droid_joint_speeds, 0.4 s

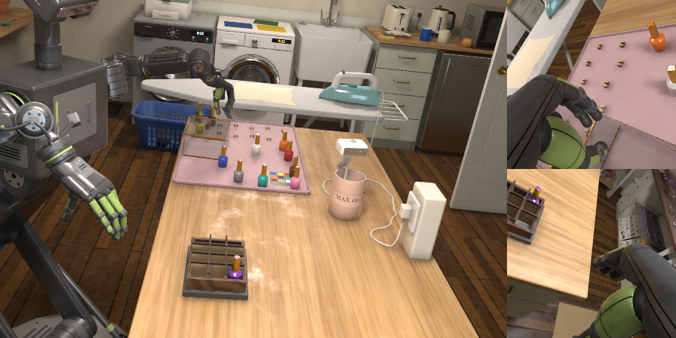R joints 141 86 -121 131 84 -73 39, 385 -312 1058, 1 0 -100, 99 15 1, 96, tips 15 -12 123, 21 106 124, 4 106 125, -13 107 122, -28 104 102. L joints 107 125 -93 114 52 -82 57, 211 667 987, 3 5 -100, -35 -94 -6, 25, tips 15 -27 124, 24 -67 126, 6 -67 126, -10 -40 66, -22 -39 59. Torso joints 397. Base. Camera 969 -1081 1626, -30 86 -41, 92 38 11

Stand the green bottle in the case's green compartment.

[0.00, 0.00, 0.00, 0.00, 0.00, 0.00, 0.00, 0.00, 0.000, 0.000, 0.000, 0.000, 0.000, 0.000, 0.000, 0.000, 0.000, 0.000, 0.000, 0.000, 0.000, 0.000, 0.000, 0.01, 0.14, 0.10, -0.52, -0.05, 0.10, -0.23, 0.74, 0.000, 0.000, 0.000, 0.000, 0.000, 0.000, 0.000, 0.000, 0.000, 0.000, 0.000, 0.000, 0.000, 0.000, 0.000, 0.001, 0.000, 0.000, 0.000]
